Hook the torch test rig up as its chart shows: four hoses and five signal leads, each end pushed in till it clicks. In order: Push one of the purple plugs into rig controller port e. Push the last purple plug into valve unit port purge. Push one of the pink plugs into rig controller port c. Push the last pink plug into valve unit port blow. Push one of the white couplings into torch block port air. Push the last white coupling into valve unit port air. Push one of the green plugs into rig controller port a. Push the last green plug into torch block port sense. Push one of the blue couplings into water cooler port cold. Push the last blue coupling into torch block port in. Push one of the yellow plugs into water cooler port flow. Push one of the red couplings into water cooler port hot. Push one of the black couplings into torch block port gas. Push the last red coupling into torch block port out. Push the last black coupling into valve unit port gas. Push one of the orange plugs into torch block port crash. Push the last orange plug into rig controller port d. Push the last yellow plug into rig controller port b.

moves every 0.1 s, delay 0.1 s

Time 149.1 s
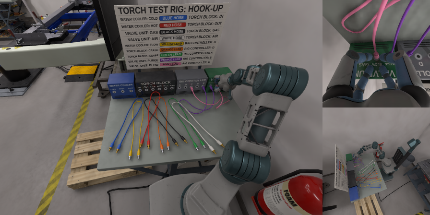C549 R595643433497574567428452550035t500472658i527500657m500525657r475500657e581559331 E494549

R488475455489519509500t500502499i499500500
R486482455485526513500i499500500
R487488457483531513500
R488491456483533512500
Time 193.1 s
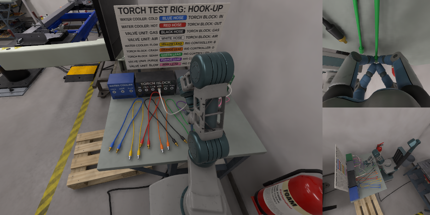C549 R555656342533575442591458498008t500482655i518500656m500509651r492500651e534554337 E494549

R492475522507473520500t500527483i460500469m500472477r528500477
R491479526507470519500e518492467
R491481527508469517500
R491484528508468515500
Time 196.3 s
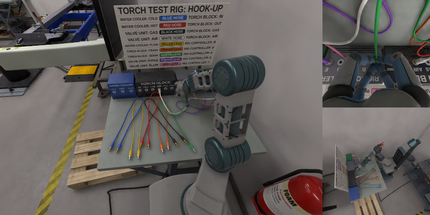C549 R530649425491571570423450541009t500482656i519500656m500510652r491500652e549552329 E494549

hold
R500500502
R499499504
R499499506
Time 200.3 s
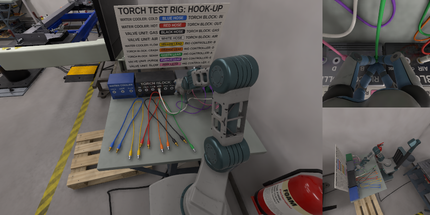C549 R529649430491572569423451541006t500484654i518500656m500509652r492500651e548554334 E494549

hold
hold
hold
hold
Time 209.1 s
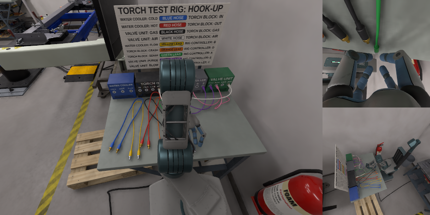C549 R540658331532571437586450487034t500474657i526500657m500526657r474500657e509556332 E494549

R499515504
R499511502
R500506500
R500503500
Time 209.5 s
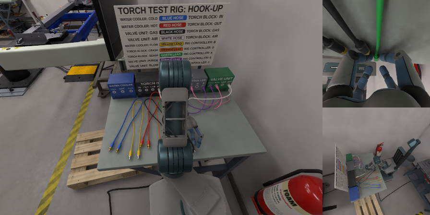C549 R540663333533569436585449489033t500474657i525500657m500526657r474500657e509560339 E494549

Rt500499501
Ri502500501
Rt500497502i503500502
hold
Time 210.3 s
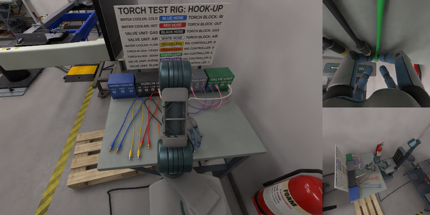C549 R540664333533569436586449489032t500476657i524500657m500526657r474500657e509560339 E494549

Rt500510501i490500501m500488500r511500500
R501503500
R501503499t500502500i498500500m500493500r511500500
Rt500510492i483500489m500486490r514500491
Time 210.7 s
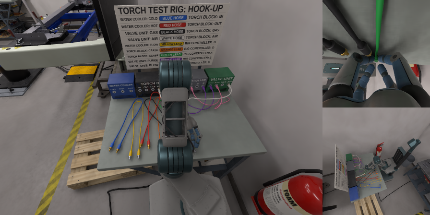C549 R540664333533569436586449489017t500481659i520500659m500517658r482500657e509560339 E494549

Rt500521485i467500477m500473479r526500480
Rt500528481i459500468m500466471r532500472
Rt500524484i463500472m500474479r524500480
Rt500521488i467500477m500479485r519500486
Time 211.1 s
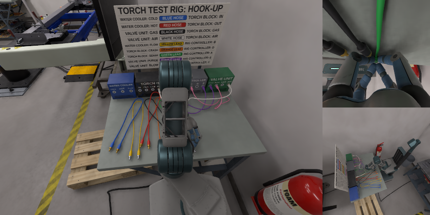C549 R540664333533569436586449489007t500482655i518500656m500509651r492500651e509561339 E494549

Rt500515492i474500484m500486491r512500492
R500494501500499500500t500510495i481500489m500493495r506500496
R499484503501498501500t500511495
R498475508502493506500m500492495
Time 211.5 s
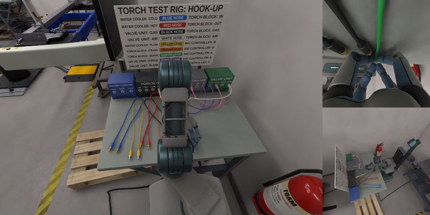C549 R540663333533570436586450490009t500482656i519500657m500510652r490500652e509560338 E494549

R496469515504486513500
R494470521506479518500t500515492i476500485m500487492r511500492
R493473524507474520500t500518490i471500482m500483489r515500489
R493478527507470520500t500521488i468500478m500479485r519500486
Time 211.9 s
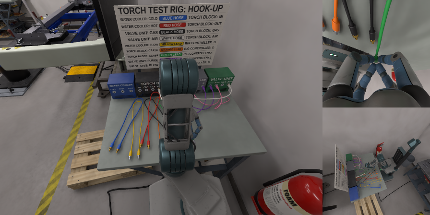C549 R538651341531580449594468508009t500482656i518500656m500509651r491500651e509552326 E494549

R493481529508469518500t500523486i464500474m500476482r522500483
R492484530508469516500t500525484i461500470m500473479r525500480
R492486530509468515500t500526483i459500468m500472477r527500478
R492488531510467513500
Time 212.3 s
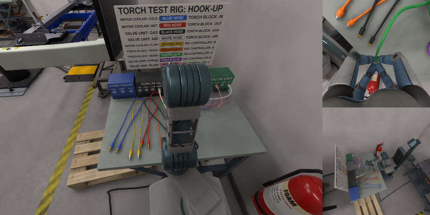C549 R534643353527592472587490549007t500483655i518500656m500508651r491500651e513548313 E494549

R492489531510467511500
R492491532511466508500
R492492533512466506500
R492494532512466505500
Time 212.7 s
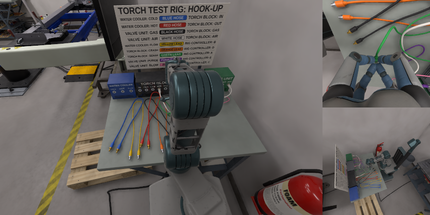C549 R530639368520598498554490583007t500483655i518500656m500508651r491500650e516547304 E494549

R492495532512466503500
R492497533513466500500
R492499533514466499500
R493500533515466497500
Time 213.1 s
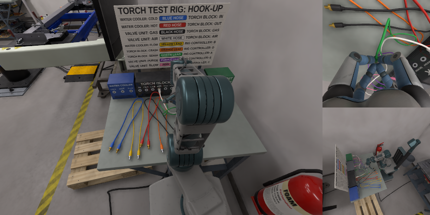C549 R526637382511597524508476597007t500483655i518500656m500508651r491500650e520547300 E494549

R493502533516467495500
R493503533517468492500
R493505533517469491500
R494508533518470489500
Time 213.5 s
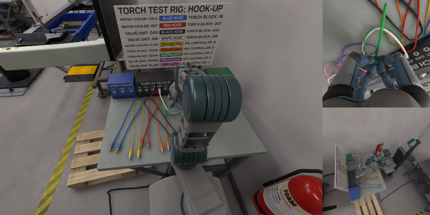C549 R522638397502588548460456581007t500483655i518500656m500508651r491500650e523547301 E494549

R494510534519471487500
R494514537516476488500t500525484i459500467
R494519541512484491500
R494521537507491495500
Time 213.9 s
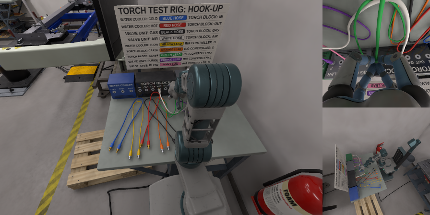C549 R518642413493574567427450548007t500483655i518500656m500508651r491500650e527547312 E494549

R496519527
R499512515
hold
Rt500523487i462501471m500475481r523500482
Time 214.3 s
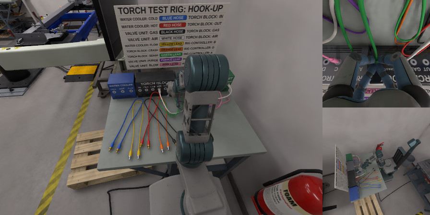C549 R517649423491572569423451541007t500483655i518500656m500508651r491500650e527550327 E494549

Rt500517491i468501478m500482487r517500488
R500501500t500512495i476501485m500489493r510500494
Rt500509496i479501488m500493496r506500497
Ri479501488
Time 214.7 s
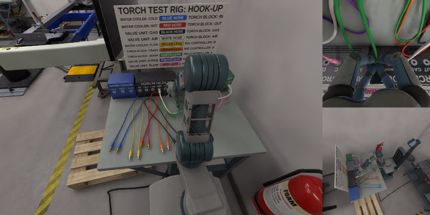C549 R517649423491572569424451542009t500481656i518500656m500509651r491500651e527550328 E494549

Rt500511495i480501488r507500496
hold
hold
R499499502
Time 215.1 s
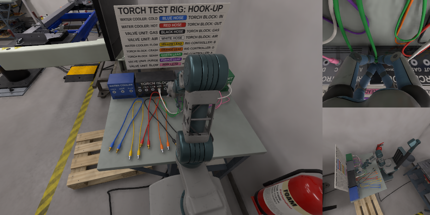C549 R517649423491572569424451542010t500481657i518500656m500510652r490500652e527550328 E494549

R498499504500499500500
R497499505t500513493i482500490
R499499505
R499499504
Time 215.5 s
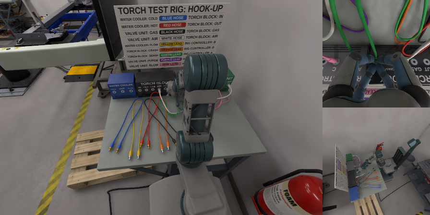C549 R516649425491572569423451541010t500480657i517500655m500510652r490500652e527550329 E494549

R500500504
R500500504
R500500504t500515493i479500489m500489493r510500494
Rt500518491i475500485m500484490r514500491
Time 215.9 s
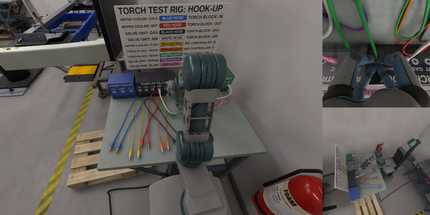C549 R516649426491572569423451541010t500481656i517500655m500510652r490500652e527551330 E494549

Rt500521488i471500481m500480486r518500487
Rt500524486i467500477m500477483r522500484
Rt500526483i464500473m500474479r525500480
Rt500529481i461500469m500471476r528500477
R500499502
R500499504
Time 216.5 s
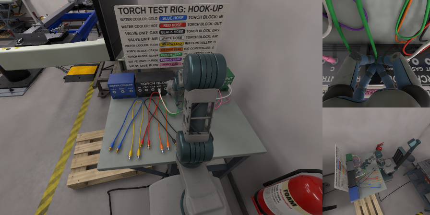C549 R516649426491572569423451541008t500482656i516500655m500508651r491500651e527551330 E494549

R500500505
R500500506
R500499506
R499499507
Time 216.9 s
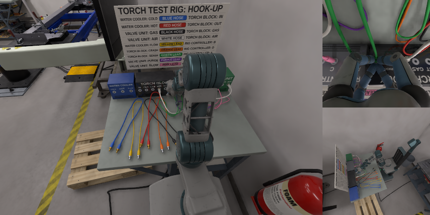C549 R516649427491572569423451541007t500482656i516500655m500508651r491500651e526551331 E494549

R499499508
R499499509
R500499509
R500500508
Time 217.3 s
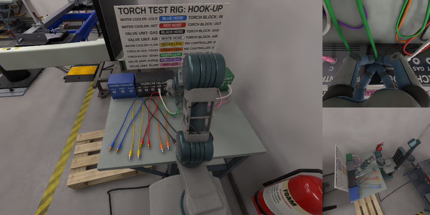C549 R515649428491572568423451542007t500482656i516500655m500508651r491500651e526551332 E494549

hold
hold
R500499504t500525484i465500474m500475480r524500481
R500499500t500513493i481500488m500490493r509500494
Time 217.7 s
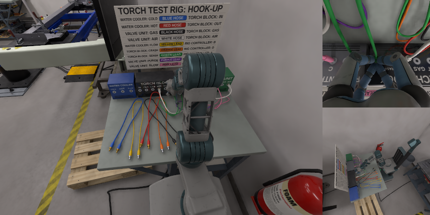C549 R515649428491573568423451542007t500482656i516500655m500508651r491500651e526551332 E494549

R500499498t500498500i502500500m500510504r490500504
R500497496t500492501i510500502m500518506r483500506
R499491492t500492502i511500503
R496483486t500493502i511500503
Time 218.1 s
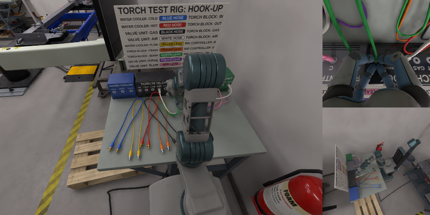C549 R515648427491572569423451541019t500478656i519500656m500516654r484500654e526551330 E494549

R489476477499497497500t500498501i504500501
R480473468497493494500r498500501e490492455
R473476463492486488500i498500499
R470482462488478482500
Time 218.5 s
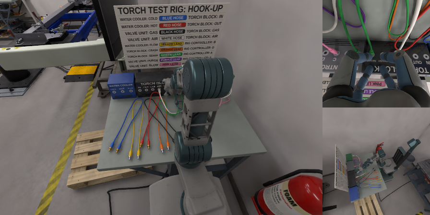C549 R511639418491573568420454538035t500473658i528500658m500526657r474500657e525548317 E494549

R470487464487473481500
R470491465487471482500
R469493466487470483500
R469495467487469484500
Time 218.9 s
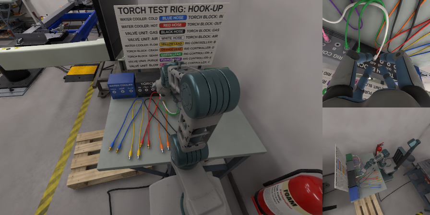C549 R499633402490585552402482511035t500473658i526500657m500526657r474500657e523547305 E494549

R469496467487468486500
R469498467486467488500
R468500467486467490500
R468501467487467492500
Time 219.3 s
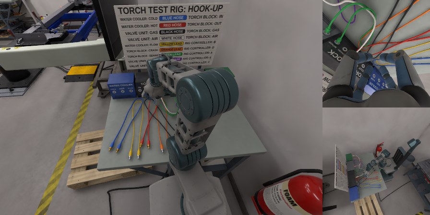C549 R487631387490595531406501467035t500473658i526500657m500526657r474500657e522547304 E494549

R468501467487466494500
R468502467487465496500
R469504468487465498500
R469505468486465499500
